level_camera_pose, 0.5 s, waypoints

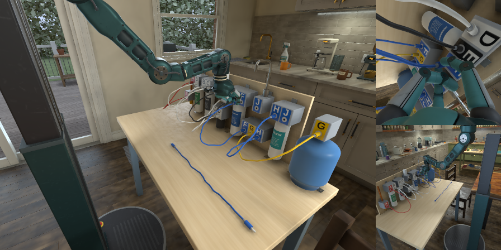R 226 327 857, 58 75 32, 65 -67 37, 22, tips 0 29 107, 12 7 152, -13 7 152. Base. Camera 579, 0 46 89, 100 0 0
R557582464558575532565433537022t500500500i500500500m500500500 B500500500

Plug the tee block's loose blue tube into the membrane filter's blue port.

R559582466559575532565433536007i478487485m520489487
